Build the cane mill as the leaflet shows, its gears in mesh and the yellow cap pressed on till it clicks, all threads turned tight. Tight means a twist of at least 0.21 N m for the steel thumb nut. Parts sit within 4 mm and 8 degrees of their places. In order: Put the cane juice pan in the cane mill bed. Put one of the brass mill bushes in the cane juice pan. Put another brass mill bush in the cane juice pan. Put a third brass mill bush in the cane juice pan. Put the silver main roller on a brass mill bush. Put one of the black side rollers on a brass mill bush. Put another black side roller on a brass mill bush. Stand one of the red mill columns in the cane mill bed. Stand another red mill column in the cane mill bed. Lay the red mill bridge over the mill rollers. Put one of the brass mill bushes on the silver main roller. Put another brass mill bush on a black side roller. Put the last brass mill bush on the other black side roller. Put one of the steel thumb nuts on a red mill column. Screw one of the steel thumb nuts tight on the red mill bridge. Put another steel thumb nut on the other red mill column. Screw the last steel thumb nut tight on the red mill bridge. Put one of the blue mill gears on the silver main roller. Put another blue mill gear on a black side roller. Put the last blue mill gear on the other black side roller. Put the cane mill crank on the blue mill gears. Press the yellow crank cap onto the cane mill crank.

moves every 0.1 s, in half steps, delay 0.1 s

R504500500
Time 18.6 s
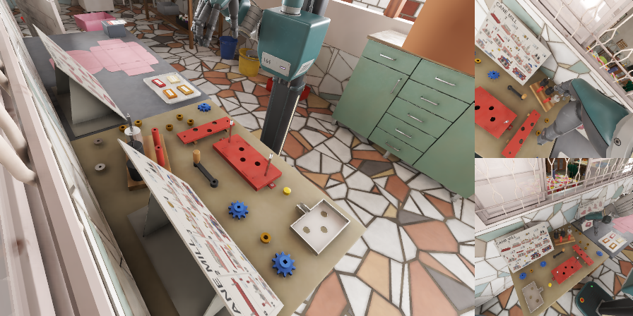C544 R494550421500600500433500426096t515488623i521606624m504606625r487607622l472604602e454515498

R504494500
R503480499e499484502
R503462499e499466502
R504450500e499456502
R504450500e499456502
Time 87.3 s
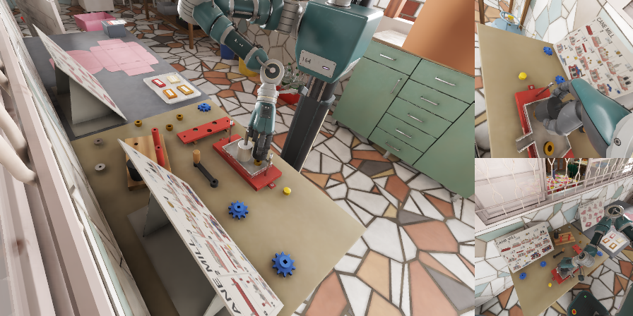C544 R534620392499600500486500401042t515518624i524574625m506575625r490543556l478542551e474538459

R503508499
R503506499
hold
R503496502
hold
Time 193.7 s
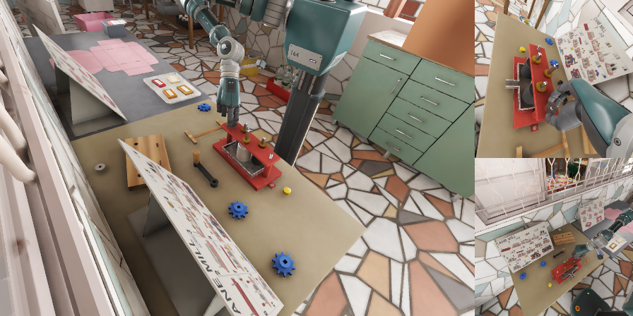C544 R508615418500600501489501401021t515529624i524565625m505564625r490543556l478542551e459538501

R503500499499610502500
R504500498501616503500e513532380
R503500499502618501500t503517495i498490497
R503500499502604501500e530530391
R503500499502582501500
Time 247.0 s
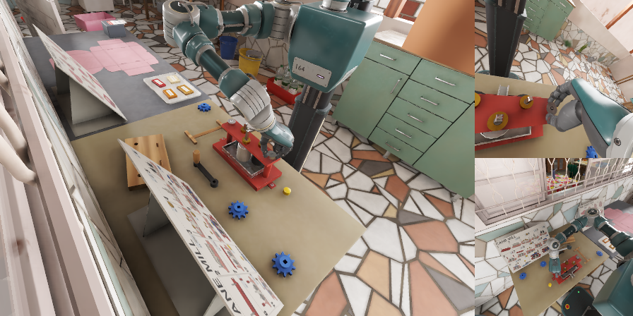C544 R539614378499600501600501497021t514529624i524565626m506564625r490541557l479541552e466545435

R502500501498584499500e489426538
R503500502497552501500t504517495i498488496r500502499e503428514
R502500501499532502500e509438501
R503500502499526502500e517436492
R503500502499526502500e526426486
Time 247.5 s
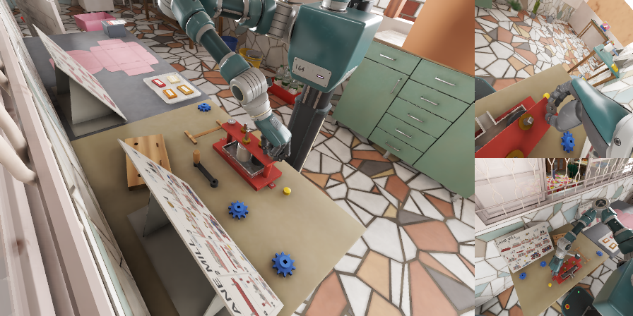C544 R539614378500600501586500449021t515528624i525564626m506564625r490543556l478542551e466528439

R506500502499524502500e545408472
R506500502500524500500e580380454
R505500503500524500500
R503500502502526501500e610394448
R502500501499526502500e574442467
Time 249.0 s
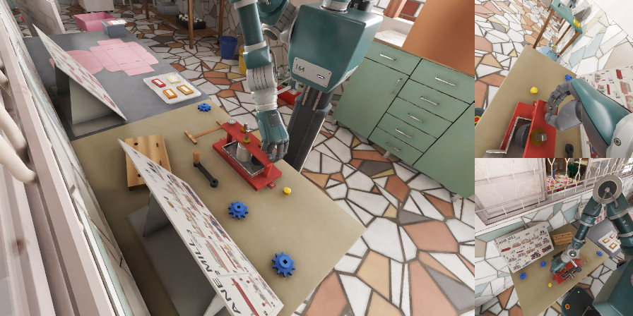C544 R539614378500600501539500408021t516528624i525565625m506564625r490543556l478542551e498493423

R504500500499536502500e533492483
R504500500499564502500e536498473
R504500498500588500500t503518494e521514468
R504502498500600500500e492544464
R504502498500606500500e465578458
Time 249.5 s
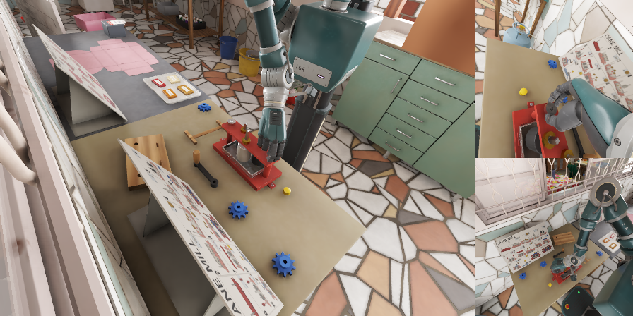C544 R539614378501600500480500402021t515527624i524564625m506563625r490543556l478542551e503496417

R504500498502614501500e448616452
R504500498502618501500e443654449
R503500499501604503500e453658458
R503500499501580503500e474630471
R503500499499550502500
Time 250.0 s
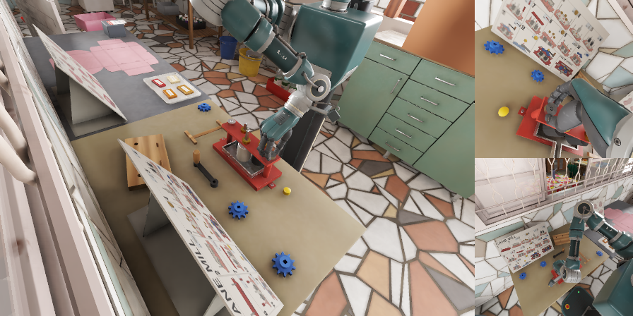C544 R539614379500600501411500455021t515527624i524564625m506563625r490543556l478542551e492528406

hold
hold
hold
hold
R502500497500502500500
R500500496
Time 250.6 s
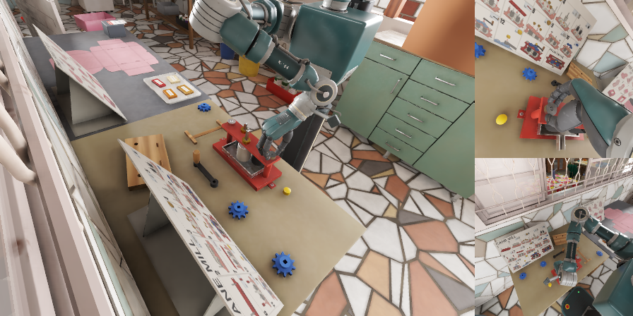C544 R539614379500600501407500464021t515527624i524564625m506563625r490543556l478542551e492531405

hold
hold
R502500497500504500500t503513497i498493498m500497499e494516501
R502500497500508500500t501503500i500498500m500499500e493524500
R502500497500508500500t500499500i500501500m500501500e496518500
Rt501499500i500502500m500501500
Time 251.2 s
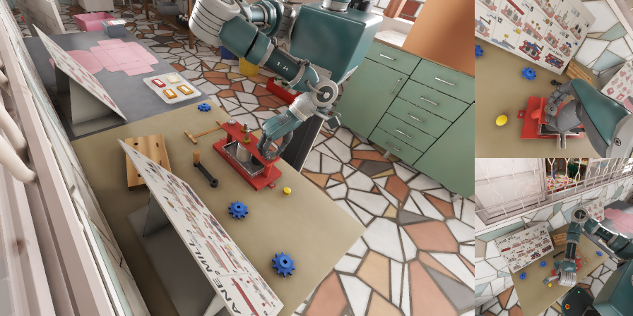C544 R539614379500600501405500468023t514526625i524564625m506563625r490543556l478542551e491535405

R503502499500494500500t501499500i500503500m500502500
R503500499500484500500t501499500i500503500m500503500
R503500499500464500500t501495500i500507500m500508500r500499502l500499501e480498516
R502500501498444499500t502495499r500498505l500498504
R501500503498418499500t501498500r500499504l500499503
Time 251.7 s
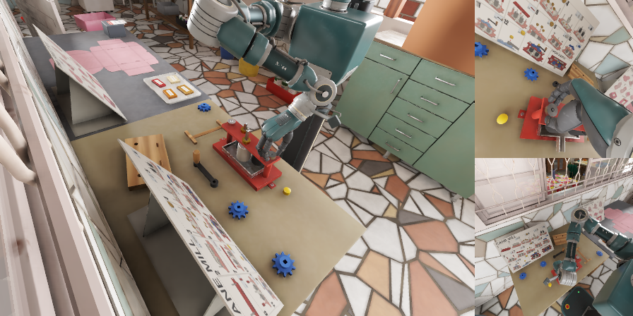C544 R539614378500600501412500452033t514522625i524570625m506570625r490543557l478541552e487534408

R502498501500396500500m500501500r500497504l501499506
R503498502500384500500r500498504e419486593
R503498502499380497500t500501500l501499504
R501500503499382497500r500500502e441472602
R502498501498386499500r500500502
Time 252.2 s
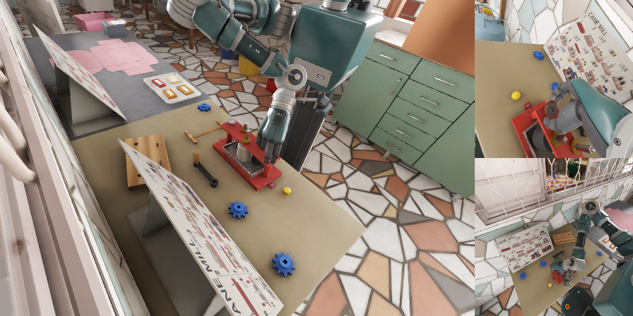C544 R539615378500600501489501401036t515521625i524572625m506572625r490540564l479539559e471527430

R506498499498398499500e496430547
R506498499499410497500
R504498498499418497500r500501501e572386473
R502498497499428497500
R499498497501438498500
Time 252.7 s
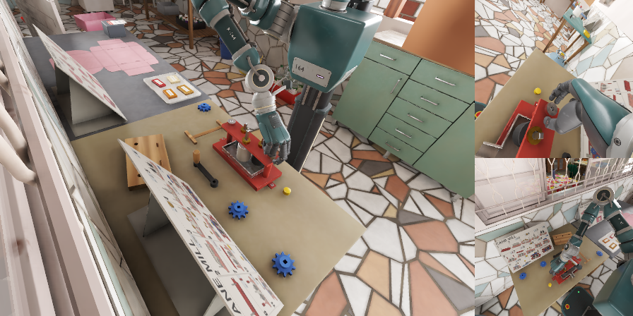C544 R540615378499600500567500426036t515521624i524572625m506572625r490540566l479539559e482504430

R501498498501442498500e568456461
R500498500500438500500e538488470
R501500503502418501500e515516469
R503500502502396501500e497542465
R503502502502384501500e479570463
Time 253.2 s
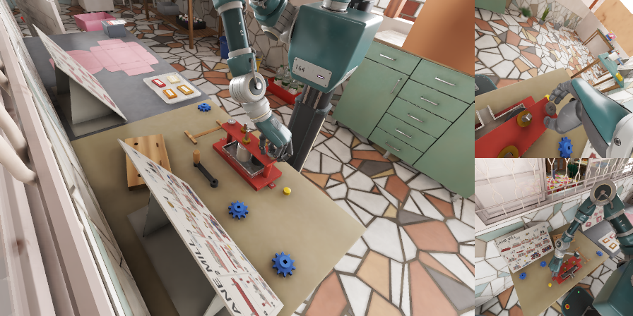C544 R539614378500600500598500481036t515521624i524572625m506572625r490540566l479539559e491502421

R502502501503382499500e469592463
R502500501500382500500e472606463
R503500499500382500500e481618459
R504500498500382500500e507598452
R504500498500382500500
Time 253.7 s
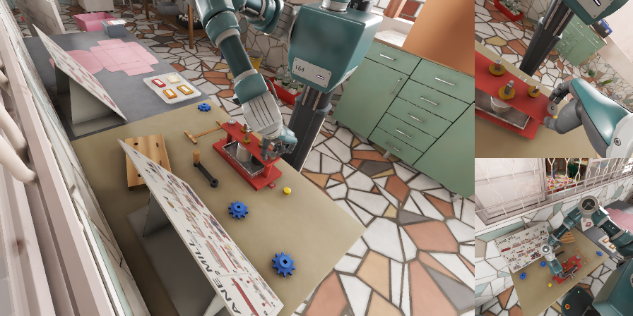C544 R539615379500600500565500576036t515521624i524572625m506572625r490540566l479539559e486527411

R507498500501380498500e544550450
R508498503503380499500e527584462
R506500502501380498500e510608478
R504500500500386500500e511594483
R506500502500410500500
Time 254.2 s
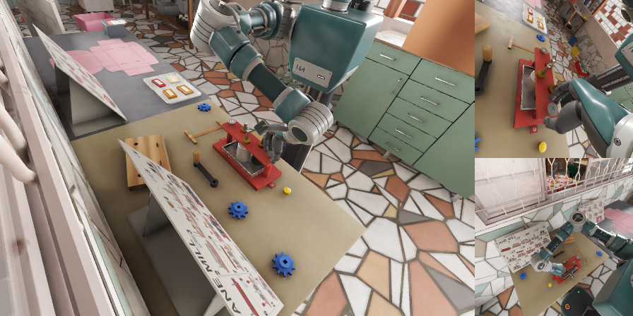C544 R539614378500600501465499594036t515521624i524572625m506572625r490540566l479539559e492546403

R508500503500438500500
R506498502500466500500
hold
hold
hold
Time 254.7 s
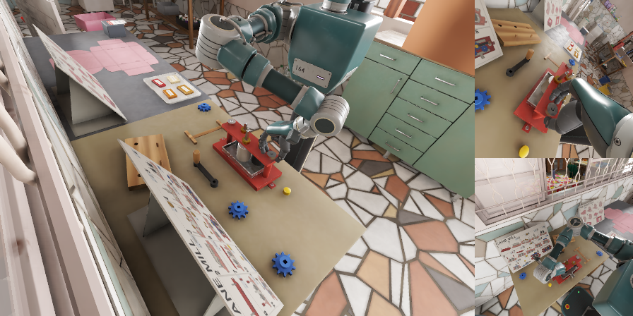C544 R539614378500600501432499573036t515521624i524572625m506572625r490540566l479539559e494546402

hold
hold
R502500504
R502500504
R502500504
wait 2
R502500501500484500500t500503500i500497500m500498500
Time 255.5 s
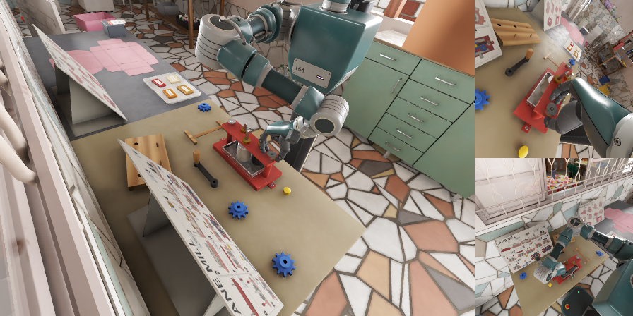C544 R540614379500600501432500573036t515521624i524572625m506572625r490540566l479539559e494546402

R502500501500472500500t500505500i500495500m500495500
R502498501500476500500t500505500i500495500
Rt500505500i500495500m500495500
Rt499500500i500495500m500495500
R502500501500504500500i500495500m500495500
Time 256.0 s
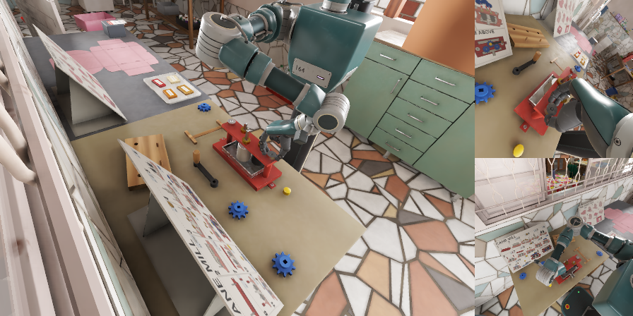C544 R540614379500600501422500563025t515525625i524565625m506566625r490540566l479539559e494545402

R502500501500524500500i500495500m500495500
R503500502500550500500t500505499i499499499m500499499e486550510
R504500500500584500500t501513497i499496498m500496498r500500498l500500499
R503502502500608500500t502518495i498493497m500492496r500500497l500500497e477502516
R503500499499618502500l501500497e469464523
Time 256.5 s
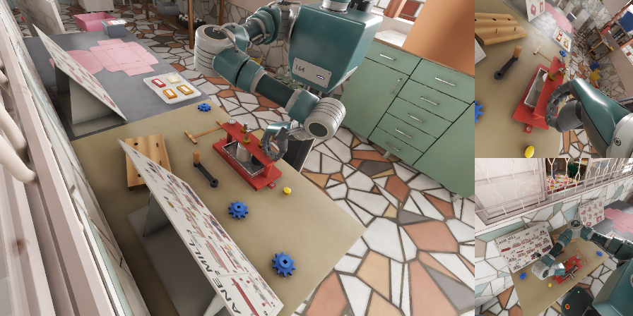C544 R540615379500600501467499594022t515527624i524563625m507564625r490540564l479539558e491551405

R503500499499620502500t502517496i498491498m499491497r500500497
R502500501498622499500t502517495r500500497l501501497
R502500501498622499500e432528568
R502500501498622499500t501517495i499490497r500500497l500500498
R503500499500622500500l500500498
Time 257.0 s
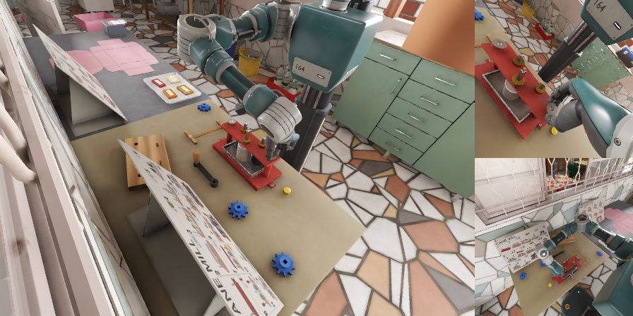C544 R540615379500600501568500573021t515528624i524563625m506564625r490540560l479540554e476551419

R503502499499622502500m500491496r500501497l500500498
R501502498499620502500
R500500500497616501500
R500500500497612501500i498491497r499501499l500501499e472434565
R501500498497584501500e490414534
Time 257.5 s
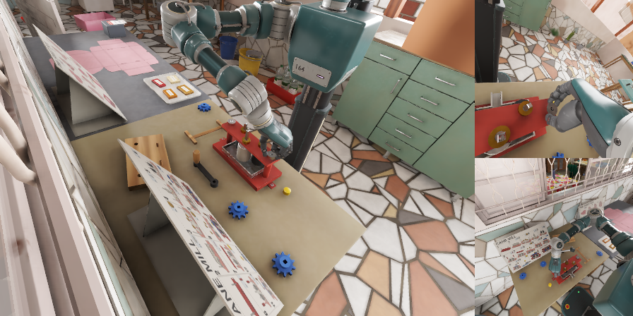C544 R540615379500600501597501477021t514528624i524563625m506565625r490541557l479540552e464544439

R500500500497550501500e500426514
R500500500499528502500r500501499l500501499e507440500
R500500500499524502500e513442494
R501502498499522502500e519438489
R504500500499522502500e533424478
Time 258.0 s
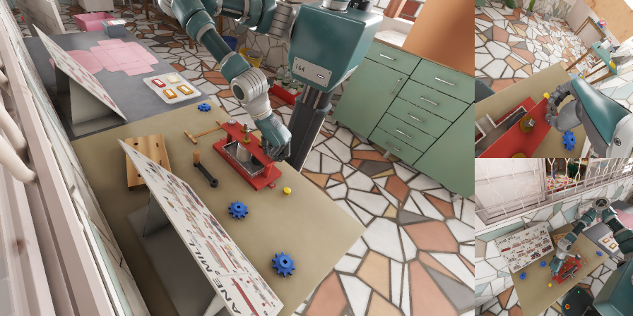C544 R540614379501600501584500446021t515528624i524563625m506564625r490542556l478542551e466527439

R508502503499522502500e571376453
R506502502501522503500t501515496i498492498e609348435
R502500501501524503500t502513497i499494498m500494498
R500500500499524502500e589424462
R498500499499524502500t503516496i499493498m500493498e538472486
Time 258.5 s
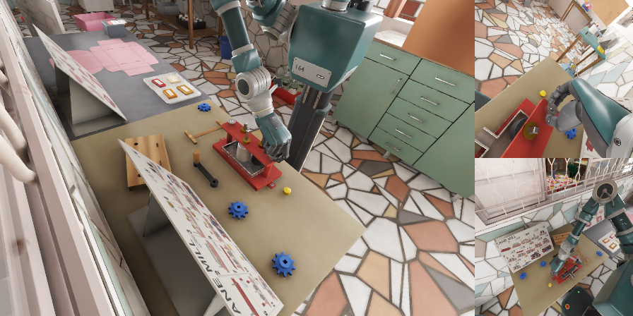C544 R540614378500600501571500430021t514526624i524562625m506564625r490542556l478542551e491497426

R497500501500524500500t502515496i499495498m500494498e508494498
R499500502500522500500t502513497i499495499e509494497
R502502501500522500500t501513497i498493498e510494495
R502502501501522503500t501515496i498491497m499491497e512494493
R502500501502522501500t501517495i498490497
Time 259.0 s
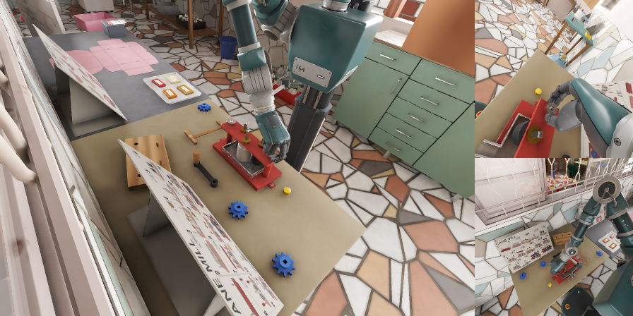C544 R540614379500600500556500417021t515528624i524563625m506565625r490542556l478542551e494495425

R502500501500522500500
R500502500500524500500m500490496
R502502501500524500500
R502500501500522500500
R502502501500526500500
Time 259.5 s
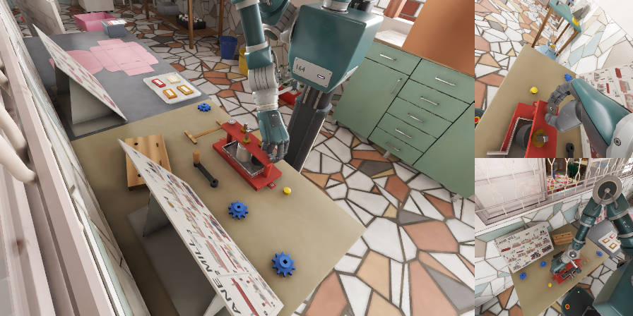C544 R540614379500600500538500407021t515528624i524563625m507565625r490542556l478542551e499493423

R503502499500550500500e536494478
R503500499500578500500e528506471
R501500498500596500500e505530467
R501502498500608500500e473566461
R500502500500614500500m499492497e451604454
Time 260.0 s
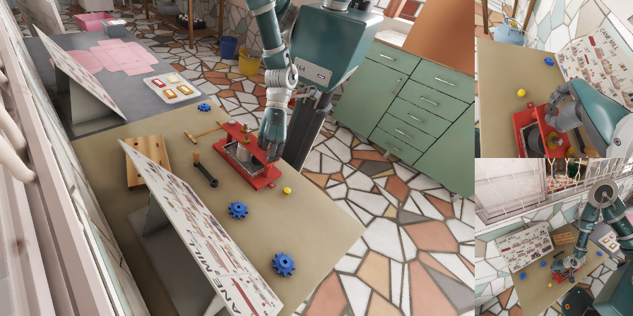C544 R540614378500600500470500405021t515527624i524562625m507563625r490542556l478542551e501499416

R502502501500618500500e443642449
R502502501502612501500e449662453
R502500501502592501500e464650467
R503500502500564500500e487600480
R503502502499532502500
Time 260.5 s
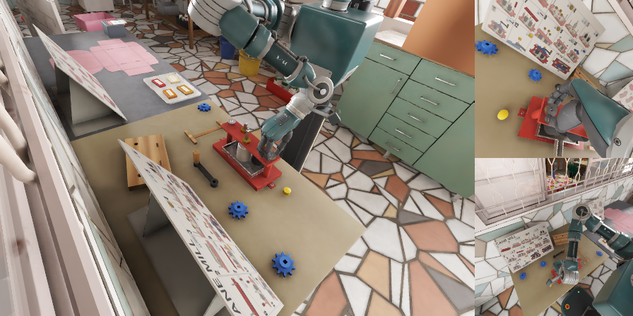C544 R539614378500600501408500460021t514527624i524562625m506564625r490542556l478542551e491532406

Rt501517496i499493498m500493498
Rt501517495
R502500501t501518495i499492497m500492497
R502500501498502499500t500511497i499495498m500495498
R502500501498506499500t500502500i500499500m500499500
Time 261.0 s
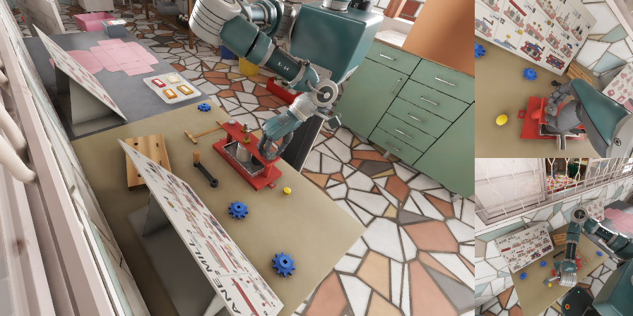C544 R539614378499600501406500465021t514527624i524562625m506564625r490542556l478542551e491533405

R502500501500508500500t500499500i500501500m500501500
R502502501500506500500t500499500i500501500m500501500
R502502501500500500500t500498500i499502500m500502500
R502500501500492500500t500498500i499503500m500502500
R502498501500478500500t501494500i500509500m500506500r500499502l500499502
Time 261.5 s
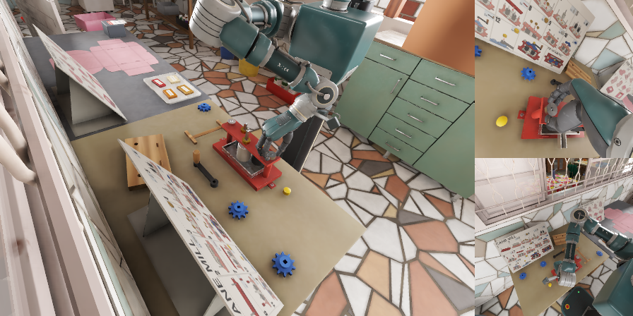C544 R539615379500600501406500466027t514524624i524565625m506567626r490542556l478542551e491533405

R502500501500460500500t501496500i500508500r500499504l500499503
R502500501500436500500t501498500i500505500r500497505l501498506
R502500501501410498500r500499506l500500504
R502498501501390498500l500500502e424484580
R502498501499382497500r500501503l500500502
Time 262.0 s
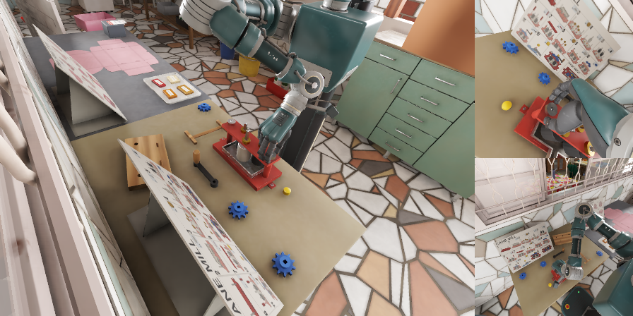C544 R540615378500600502445501416037t515521624i524573625m506572626r490540563l478540556e481528416

R502498501498382499500r500500502e429472602
R503498502498384499500r500500502
R504498500498388499500l500500501e479440570
R504498498499398497500
R504496498499408497500l501500501e550402497
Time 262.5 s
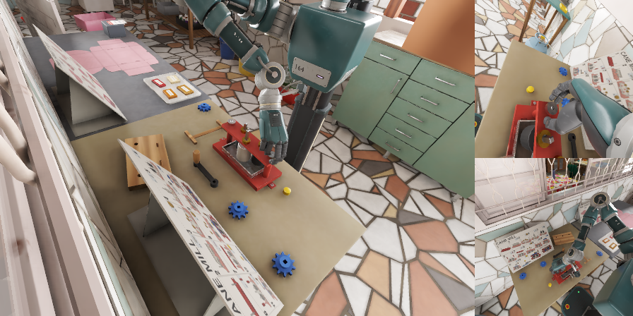C544 R539615379499600501541501409037t515521624i524573625m506572626r490540566l478540558e473516434

R504498498499412497500
R502498497501410498500
R502498497501406498500l500499501e583450446
R501498498501396498500e544498454
R500502504503388499500e503538462
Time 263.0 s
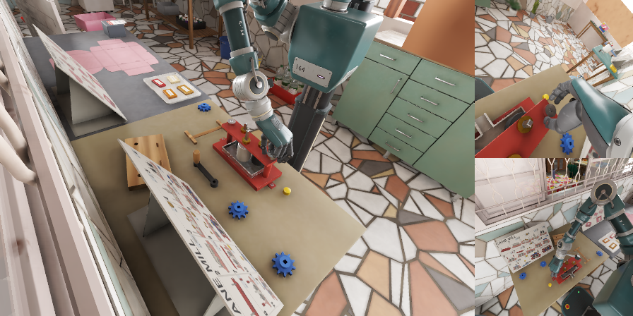C544 R540614378500600500596500471037t515521624i524573625m506572626r490540566l479539560e492500423

R500500504502382501500e483564463
R501500503502382501500e471588464
R503500499500382500500e472602463
R504500498500382500500e482614458
R502500497500382500500e504600453
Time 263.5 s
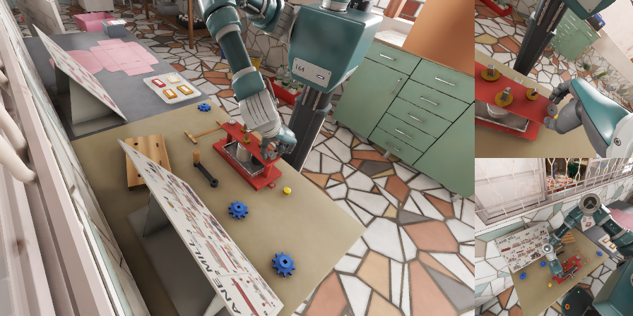C544 R540615379500600500572500570037t515521624i524573625m506572626r490540566l479539560e486521414

R504500498502384501500e533564450
R507500500502382501500e534564455
R509500501502382501500e524592463
R507500500501382498500e514610475
R504500500501386498500
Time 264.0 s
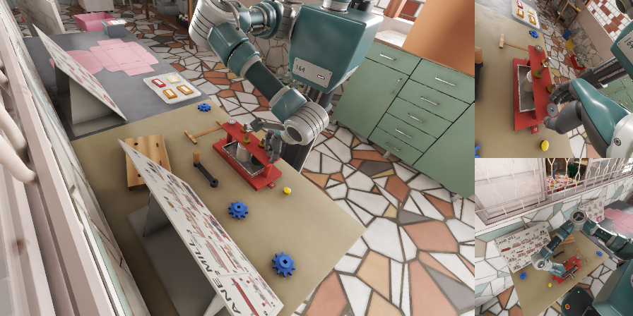C544 R539615379500600501475499597037t515521624i524573625m506572626r490540566l479539560e491542404

R504500500500410500500
R506498502499438502500
R506498502500468500500
hold
hold
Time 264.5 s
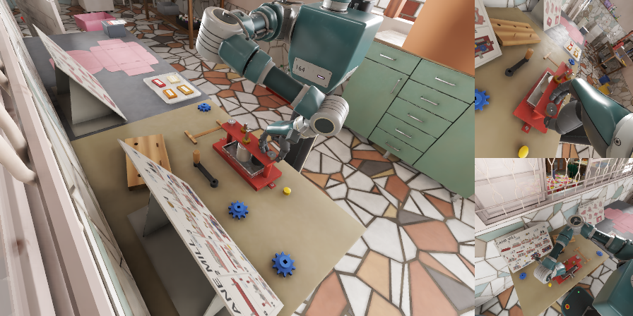C544 R540614379500600501432499573036t515521624i524573625m506572626r490540566l479539560e495542402

R503500502500484500500t500503500i500497500m500496500
R503500502500472500500t500505500i500495500m500494500
R503500502500478500500t500505500i500495500m500494500
Rt500505500i500495500m500494500
R502500501500498500500t500504500i500495500m500494500
